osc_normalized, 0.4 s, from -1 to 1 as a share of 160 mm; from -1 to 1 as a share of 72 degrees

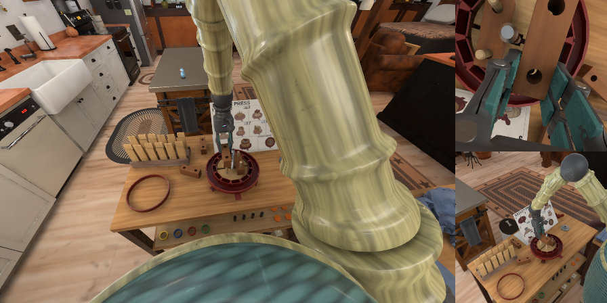R 630 -190 185, -21 4 -98, 18 98 0, 33. Base. Camera 126 -27 705, 65 -23 -72, -33 -94 0

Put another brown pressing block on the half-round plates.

[0.002, -0.001, -0.037, 0.000, 0.000, 0.000, 0.57, 0.000, 0.000, 0.000]
